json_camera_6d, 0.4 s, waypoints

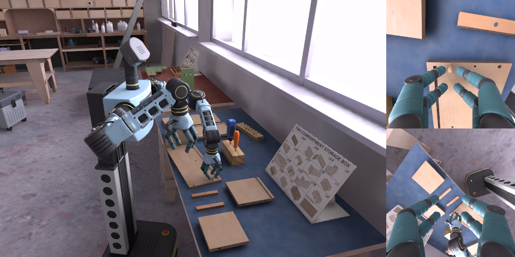R -39 64 1053, 6 89 45, -88 -16 45, 41, tips 19 -28 131, 19 28 131, -19 28 131, -19 -28 131. L 93 239 1456, 0 90 43, -93 16 -33, 17, tips 18 17 131, 19 -16 131, -19 -13 131, -19 13 131. Base. Camera 1735, -1 -90 -43
{"right": {"position": [-0.039, 0.064, 1.053], "rotation": [-0.471, 0.425, -0.772, -0.880, -0.164, 0.447], "gripper": 0.041, "thumb": [0.019, -0.028, 0.131], "index": [0.019, 0.028, 0.131], "middle": [-0.019, 0.028, 0.131], "ring": [-0.019, -0.028, 0.131]}, "left": {"position": [0.093, 0.239, 1.456], "rotation": [0.364, 0.397, -0.843, -0.932, 0.157, -0.328], "gripper": 0.017, "thumb": [0.018, 0.017, 0.131], "index": [0.019, -0.016, 0.131], "middle": [-0.019, -0.013, 0.131], "ring": [-0.019, 0.013, 0.131]}, "base": [0.000, 0.000, 0.000]}

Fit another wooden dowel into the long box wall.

{"right": {"position": [-0.039, 0.064, 1.053], "rotation": [-0.472, 0.424, -0.773, -0.880, -0.163, 0.447], "gripper": 0.041, "thumb": [0.019, -0.029, 0.130], "index": [0.019, 0.029, 0.131], "middle": [-0.019, 0.028, 0.131], "ring": [-0.019, -0.029, 0.131]}, "left": {"position": [0.094, 0.231, 1.453], "rotation": [0.364, 0.397, -0.843, -0.931, 0.157, -0.328], "gripper": 0.012, "thumb": [0.018, 0.013, 0.131], "index": [0.019, -0.013, 0.131], "middle": [-0.019, -0.012, 0.130], "ring": [-0.019, 0.013, 0.131]}, "base": [0.000, 0.000, 0.000]}
